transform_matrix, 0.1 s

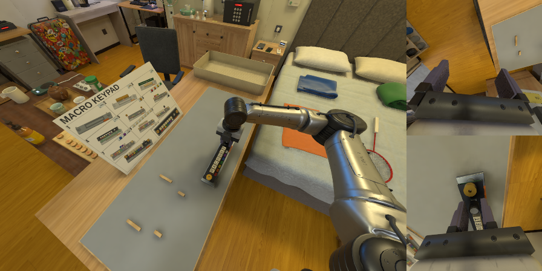R 456 -290 76, 0 1 -100, -85 -53 0, 27. L 351 407 338, 0 0 -100, 0 -100 0, 94. Base. Head -30 54. Camera 223 -36 570, 51 -29 -81, -50 -87 0
right matrix: 0.534 -0.846 -0.001 0.456 -0.846 -0.534 0.007 -0.290 -0.007 -0.003 -1.000 0.076; gripper: 0.027
left matrix: 1.000 0.001 0.000 0.351 0.001 -1.000 0.000 0.407 0.000 0.000 -1.000 0.338; gripper: 0.094
base: 0.000 0.000 0.000
head: -0.518 0.947

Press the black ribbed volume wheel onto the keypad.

right matrix: 0.534 -0.846 -0.001 0.456 -0.846 -0.534 0.007 -0.290 -0.007 -0.003 -1.000 0.081; gripper: 0.033
left matrix: 1.000 0.001 -0.001 0.351 0.001 -1.000 0.000 0.407 -0.001 0.000 -1.000 0.337
head: -0.516 0.947
